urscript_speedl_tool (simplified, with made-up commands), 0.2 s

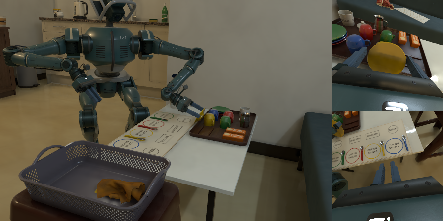R -307 366 1251, 65 71 -26, -38 0 -93, 17. L 199 470 1429, 88 38 -27, -30 1 -95, 110. Base. Camera 543, 1 31 95, 100 -4 0

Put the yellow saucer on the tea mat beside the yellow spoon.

right: speedl(in_tool([0.000, 0.000, 0.000, 0.00, 0.00, 0.00]), a=5)
right: rq_move(216)
left: speedl(in_tool([-0.019, 0.005, 0.004, 0.00, 0.00, 0.00]), a=5)
left: rq_move(0)
set_base([0.000, 0.000, 0.00])
